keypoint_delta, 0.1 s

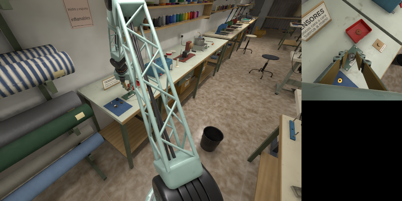R -204 635 987, 4 91 42, 100 0 -9, 37. Camera 1607, 0 62 78, 100 0 0

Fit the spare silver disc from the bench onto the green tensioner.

R500506500504500500495500501
